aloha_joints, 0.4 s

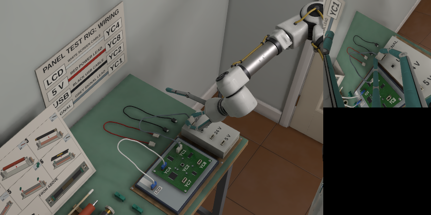R joints 97 61 -109 128 -136 74 84, 531 -248 89, 61 -13 -78, -78 7 -62, 98, tips 0 -132 181, 17 5 202, -16 3 202. Torso joints 390. Base. Camera 142 731 1437, 29 -56 -78, -89 -46 0
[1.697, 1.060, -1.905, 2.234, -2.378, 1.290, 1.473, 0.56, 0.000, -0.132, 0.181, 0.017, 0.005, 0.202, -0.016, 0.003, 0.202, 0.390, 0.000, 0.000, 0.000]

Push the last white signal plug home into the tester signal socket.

[1.631, 1.039, -1.942, 2.297, -2.635, 1.337, 1.624, 0.47, 0.000, -0.131, 0.181, -0.003, 0.001, 0.196, 0.004, 0.002, 0.196, 0.392, 0.000, 0.000, 0.000]
